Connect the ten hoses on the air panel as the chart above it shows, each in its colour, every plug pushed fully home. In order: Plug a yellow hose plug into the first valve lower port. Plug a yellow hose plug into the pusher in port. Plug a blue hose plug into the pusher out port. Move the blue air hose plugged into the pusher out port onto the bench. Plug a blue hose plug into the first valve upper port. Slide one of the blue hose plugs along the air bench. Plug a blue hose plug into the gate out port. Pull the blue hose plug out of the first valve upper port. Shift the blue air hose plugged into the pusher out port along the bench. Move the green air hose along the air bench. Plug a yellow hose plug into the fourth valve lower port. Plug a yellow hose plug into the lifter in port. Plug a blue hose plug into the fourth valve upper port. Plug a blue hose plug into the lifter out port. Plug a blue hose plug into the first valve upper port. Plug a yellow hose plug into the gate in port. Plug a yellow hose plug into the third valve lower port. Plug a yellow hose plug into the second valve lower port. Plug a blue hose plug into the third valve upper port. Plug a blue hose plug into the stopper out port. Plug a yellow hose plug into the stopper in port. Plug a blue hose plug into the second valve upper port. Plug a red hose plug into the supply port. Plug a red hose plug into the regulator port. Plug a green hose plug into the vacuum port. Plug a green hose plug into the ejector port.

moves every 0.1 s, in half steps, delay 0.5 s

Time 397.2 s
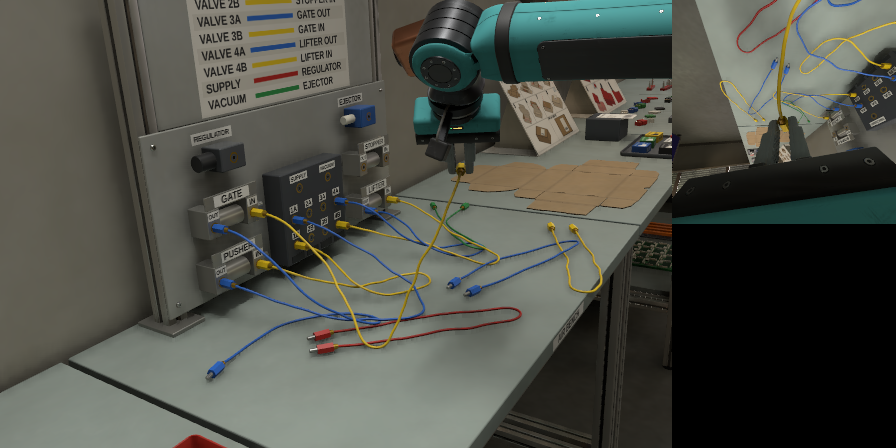C518 R537553485512579561402501519014

R409586596501442503500
R409588596499442502500
R409586596501444503500
R409588594499444502500
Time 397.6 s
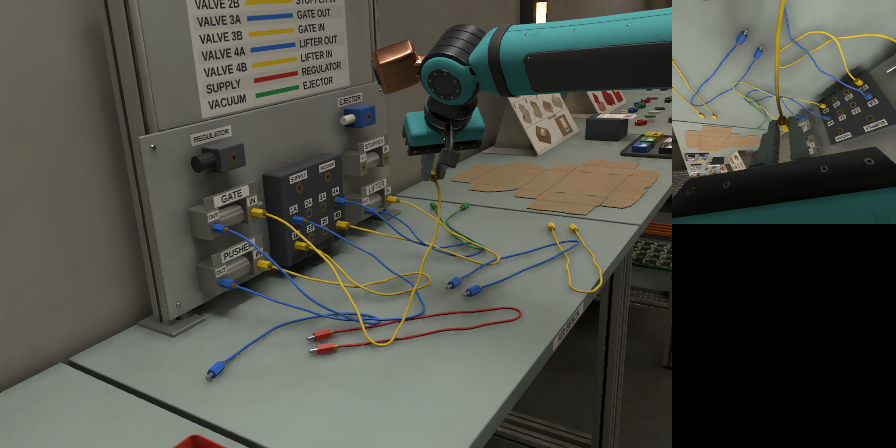C518 R528562507489579561402501482014

R414586587501446503500
R424578576499452502500
R441564556501464503500
R461546535499474502500
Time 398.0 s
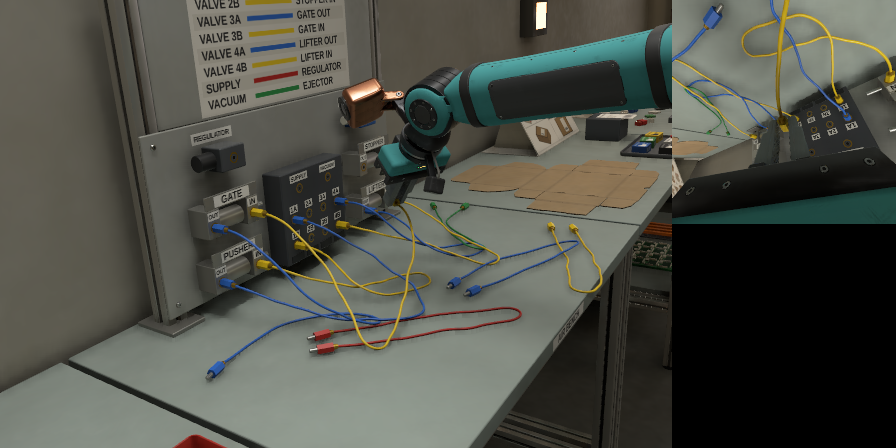C518 R513576523470578554413501451014

R480526516
hold
hold
hold
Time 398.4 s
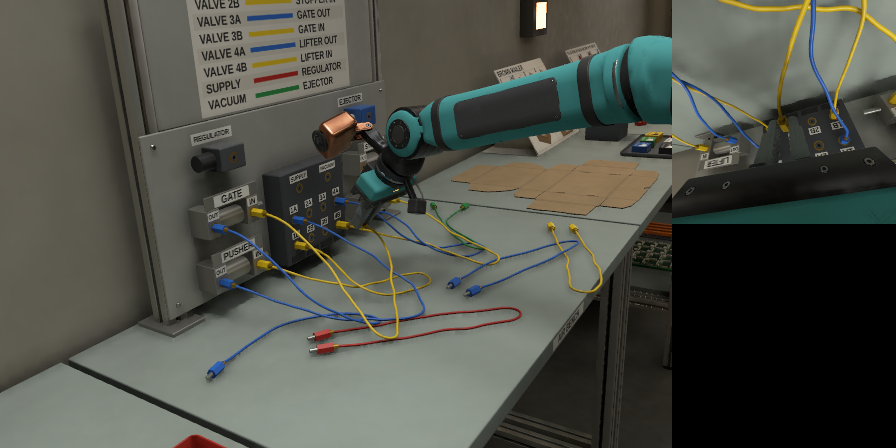C518 R498590537455578543432501427014

hold
hold
hold
R494496511502500501500
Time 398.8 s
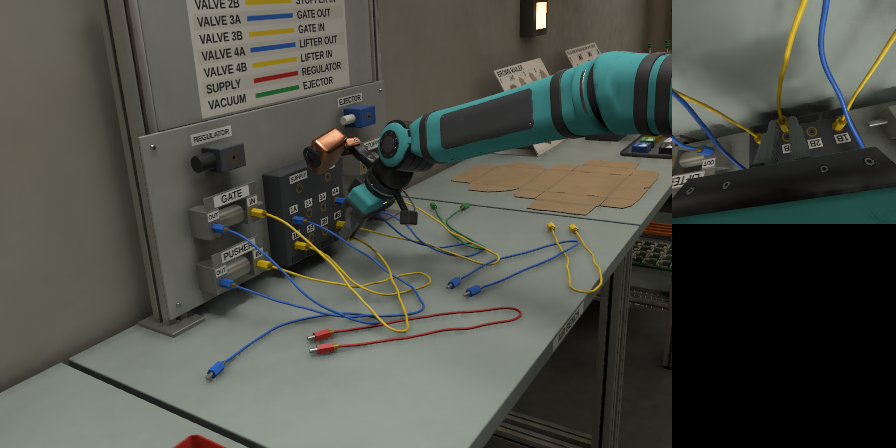C518 R493597542450578537441500420014

R484494522
R477494530
R476496528
R478494520
R482496515
R483494513501498503500
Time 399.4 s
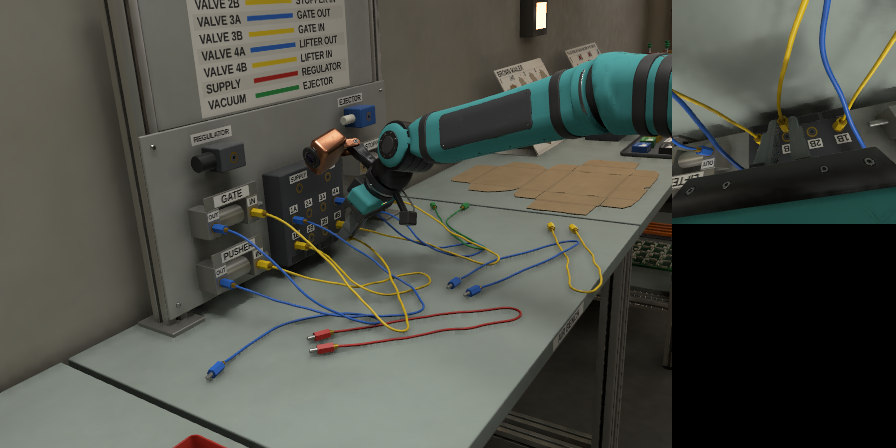C518 R492597543450578537441500420014

R485496514
R485496512501500503500
R485496512
hold
